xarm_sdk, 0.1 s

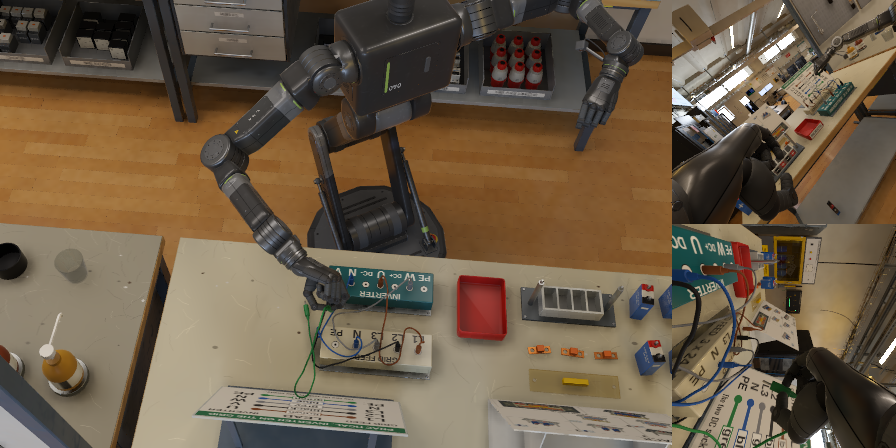R 541 -442 185, 81 -22 -54, 42 87 26, 1, tips 19 35 106, 19 57 107, 6 45 63, -10 43 56, -22 42 51. L 360 347 251, 24 -35 -91, -52 75 -42, 10, tips 17 -29 106, 18 -65 107, 7 -43 74, -10 -40 66, -21 -39 59. Base. Camera 1189 -743 1716, -48 23 -85, 42 91 1
right.set_servo_cartesian([540.8, -442.1, 185.1, 154.1, 52.7, 133.4])
right.set_gripper_position(5)
right.move_thumb(19.0, 35.3, 105.6)
right.move_index(19.1, 56.5, 107.3)
right.move_middle(6.2, 45.3, 62.6)
right.move_ring(-10.3, 43.1, 55.5)
right.move_little(-21.7, 41.7, 50.9)
left.set_servo_cartesian([359.6, 347.4, 251.3, -155.1, 0.0, -145.3])
left.set_gripper_position(92)
left.move_thumb(17.4, -29.0, 106.3)
left.move_index(17.7, -65.5, 107.3)
left.move_middle(6.7, -43.3, 74.4)
left.move_ring(-9.8, -40.0, 65.6)
left.move_little(-21.0, -39.1, 59.3)
base.move(0.0, 0.0, 0.0)

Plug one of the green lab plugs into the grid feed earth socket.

right.set_servo_cartesian([558.7, -441.0, 168.9, 162.0, 59.6, 146.9])
right.set_gripper_position(0)
right.move_thumb(20.0, 46.3, 100.1)
right.move_index(21.3, 45.5, 101.3)
right.move_middle(6.2, 45.4, 62.7)
right.move_ring(-10.6, 43.4, 55.2)
right.move_little(-21.3, 41.5, 51.4)
left.set_servo_cartesian([359.5, 347.5, 251.4, -155.0, 0.0, -145.3])
left.move_thumb(17.0, -28.3, 106.4)
left.move_index(17.4, -66.0, 107.3)
left.move_middle(6.6, -43.3, 73.6)
left.move_ring(-9.9, -40.0, 65.6)
left.move_little(-21.5, -38.8, 58.7)
